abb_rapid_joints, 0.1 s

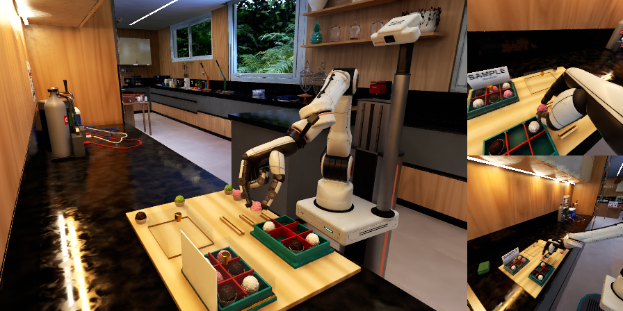R joints -35 0 107 -61 50 99, 630 281 100, 37 38 -85, 77 -64 5, 10, tips 22 44 176, 23 85 178, 10 64 89, -14 61 80, -31 59 72. Torso joints 364. Camera 1005 894 425, -43 -86 -27, -89 45 0
MoveAbsJ [-35.1,0.0,107.1,-60.8,49.7,99.5], vmax, fine, tool0;
g_MoveTo 9.6;
Set_thumb [21.7,44.0,176.3];
Set_index [22.6,85.5,177.7];
Set_middle [9.7,64.4,88.6];
Set_ring [-14.0,60.6,79.7];
Set_little [-31.0,59.1,72.1];
Set_torso [364.3];

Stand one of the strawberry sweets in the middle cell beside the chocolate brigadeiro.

MoveAbsJ [-40.1,2.4,104.5,-61.8,52.0,101.3], vmax, fine, tool0;
g_MoveTo 0.0;
Set_thumb [23.8,56.0,173.3];
Set_index [24.1,75.2,174.5];
Set_middle [9.6,64.4,88.5];
Set_ring [-14.2,60.9,79.5];
Set_little [-30.3,58.8,72.5];
